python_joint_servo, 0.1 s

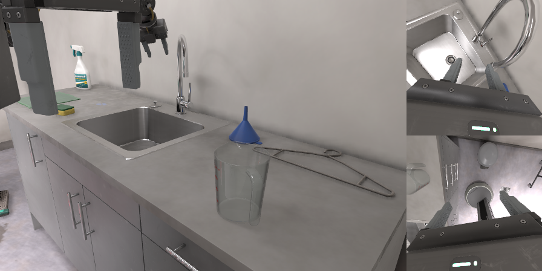R joints 145 28 -129 115 -62 39 -165, 460 -241 1254, 0 0 -100, -42 -91 0, 110. L joints -21 138 6 122 -70 -4 50, 417 595 1213, 15 58 -80, 99 -4 16, 55. Torso joints 831. Camera 566 -544 1317, 2 93 -36, 100 -2 1
right.servo_j([2.528, 0.489, -2.256, 2.002, -1.088, 0.679, -2.887])
right.gripper.move(0.110)
left.servo_j([-0.359, 2.408, 0.099, 2.126, -1.215, -0.069, 0.866])
left.gripper.move(0.055)
torso.move(0.831)

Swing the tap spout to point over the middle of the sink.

right.servo_j([2.527, 0.490, -2.256, 2.002, -1.088, 0.678, -2.887])
left.servo_j([-0.407, 2.385, 0.126, 2.133, -1.205, -0.190, 0.719])
